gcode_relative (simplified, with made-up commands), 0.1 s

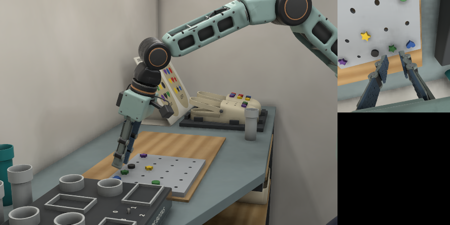R 653 307 63, 32 0 -95, 1 100 0, 30. Base. Camera 258 1241 401, 27 -94 -21, -96 -28 0

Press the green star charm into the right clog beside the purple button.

G91 G1 X0.1 Y0.1 Z-6.1 A0.0 B0.5 C0.0 S30.0
